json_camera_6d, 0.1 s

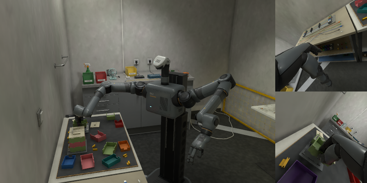R -478 269 1728, -3 90 44, -26 -44 86, 0, tips 17 40 122, 24 55 124, 6 53 124, -14 43 57. L 329 368 1192, 1 96 29, 72 -21 67, 96, tips 17 13 122, 29 -106 123, 6 -107 125, -13 -40 67. Base. Camera 1681, -1 -96 -29
{"right": {"position": [-0.478, 0.269, 1.728], "rotation": [-0.966, 0.090, -0.241, -0.256, -0.435, 0.863], "gripper": 0.000, "thumb": [0.017, 0.040, 0.122], "index": [0.024, 0.055, 0.124], "middle": [0.006, 0.053, 0.124], "ring": [-0.014, 0.043, 0.057]}, "left": {"position": [0.329, 0.368, 1.192], "rotation": [-0.698, -0.199, 0.687, 0.716, -0.213, 0.665], "gripper": 0.096, "thumb": [0.017, 0.013, 0.122], "index": [0.029, -0.106, 0.123], "middle": [0.006, -0.107, 0.125], "ring": [-0.013, -0.040, 0.067]}, "base": [0.000, 0.000, 0.000]}

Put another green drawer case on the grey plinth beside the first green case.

{"right": {"position": [-0.480, 0.283, 1.731], "rotation": [-0.978, 0.075, -0.192, -0.206, -0.439, 0.874], "gripper": 0.000, "thumb": [0.020, 0.066, 0.109], "index": [0.023, 0.037, 0.116], "middle": [0.006, 0.038, 0.116], "ring": [-0.013, 0.043, 0.057]}, "left": {"position": [0.329, 0.368, 1.193], "rotation": [-0.698, -0.199, 0.688, 0.716, -0.213, 0.665], "gripper": 0.096, "thumb": [0.017, 0.013, 0.122], "index": [0.029, -0.106, 0.123], "middle": [0.006, -0.107, 0.125], "ring": [-0.013, -0.040, 0.067]}, "base": [0.000, 0.000, 0.000]}
